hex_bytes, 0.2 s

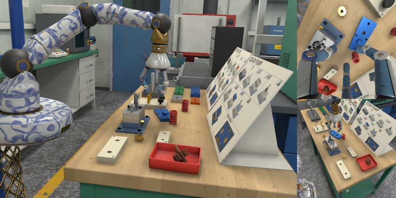R 38 243 1063, -3 100 2, 100 2 4, 51, tips 0 -34 147, 29 17 146, -29 17 147. Base. Camera 1210, 1 25 97, 100 -4 0

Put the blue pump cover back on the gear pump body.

8E08F989D7FC7E777092F8007DB80081D80E8017E4813801800800800
